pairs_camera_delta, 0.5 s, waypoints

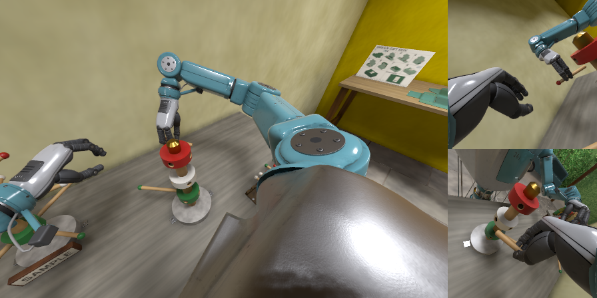R -168 -29 510, 0 70 72, -27 69 -67, 8, tips 15 35 124, 21 57 125, 4 58 125. L -319 29 379, 12 3 99, -2 100 -3, 20, tips 15 -29 124, 21 -64 125, 4 -64 125. Base. Head -60 44. Camera 595, 0 -72 -69

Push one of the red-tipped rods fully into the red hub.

R: position x=-73 y=+22 z=-81 rotation rx=+2.5 ry=-5.6 rz=-6.4 grip=-8 thumb thumb_x=+1 thumb_y=+10 thumb_z=-4 index index_x=+0 index_y=-7 index_z=-3 middle middle_x=+0 middle_y=-4 middle_z=-1 | L: position x=+0 y=+0 z=+0 rotation rx=+0.0 ry=+0.0 rz=+0.0 grip=-1 thumb thumb_x=+0 thumb_y=+0 thumb_z=+0 index index_x=+0 index_y=+0 index_z=+0 middle middle_x=+0 middle_y=-1 middle_z=+0 | base forward=+0 left=+0 turn_left=+0.0
